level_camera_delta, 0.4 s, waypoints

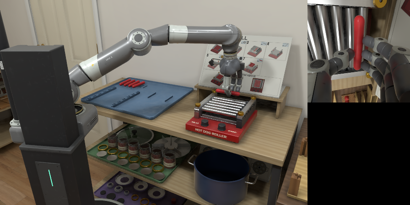R 355 471 1234, 12 98 18, 56 -22 80, 13, tips 0 -21 176, 30 16 178, 0 16 178, -30 16 178. Base. Camera 620, -2 39 92, 100 5 0

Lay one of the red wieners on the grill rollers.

R509514495501497499487t500506498i500496499m500498500r500498500
